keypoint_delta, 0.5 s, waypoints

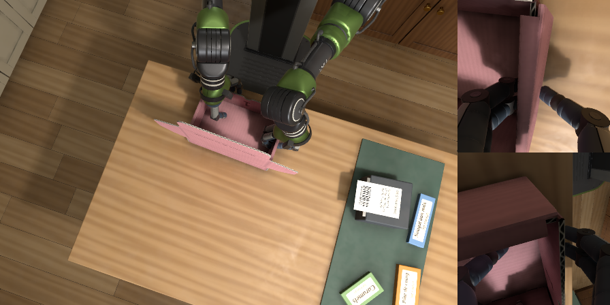R -1 906 324, 30 95 4, 44 -17 88, 63, tips 0 -40 145, 12 40 147, -12 41 147. L 127 900 201, -23 97 -3, 92 21 -34, 8, tips 0 14 143, 12 -11 144, -12 -11 144. Base. Camera 933, 0 98 19, 100 0 0

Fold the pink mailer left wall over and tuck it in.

R499511499496504495508493519t500486501i500500500m500500500 L514500495466493513480491507t500479490i500508497m500514493 B500500500
